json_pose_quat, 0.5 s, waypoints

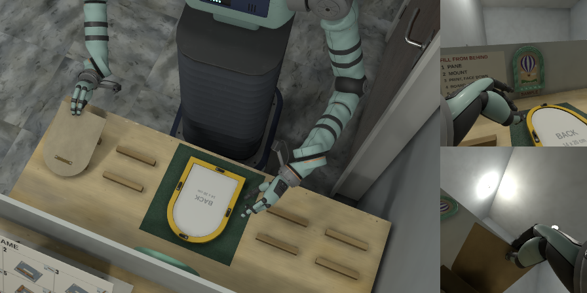R 402 -354 81, 99 7 -14, 14 -2 99, 0, tips 12 35 103, 17 44 105, 4 45 105. L 531 173 116, 31 -70 -64, -93 -8 -36, 29, tips 13 -24 105, 17 -87 105, 3 -44 106. Base. Camera 992 182 1577, -37 -8 -92, -28 96 3
{"right": {"position": [0.402, -0.354, 0.081], "rotation": [0.439, 0.523, 0.546, 0.486], "gripper": 0.000, "thumb": [0.012, 0.035, 0.103], "index": [0.017, 0.044, 0.105], "middle": [0.004, 0.045, 0.105]}, "left": {"position": [0.531, 0.173, 0.116], "rotation": [0.138, 0.617, -0.664, 0.399], "gripper": 0.029, "thumb": [0.013, -0.024, 0.105], "index": [0.017, -0.087, 0.105], "middle": [0.003, -0.044, 0.106]}, "base": [0.000, 0.000, 0.000]}

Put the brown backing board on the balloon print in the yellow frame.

{"right": {"position": [0.414, -0.261, 0.114], "rotation": [0.457, 0.507, 0.533, 0.500], "thumb": [0.020, 0.068, 0.082], "index": [0.015, 0.020, 0.090], "middle": [0.005, 0.029, 0.096]}, "left": {"gripper": 0.022, "thumb": [0.013, -0.030, 0.105], "middle": [0.003, -0.043, 0.106]}}
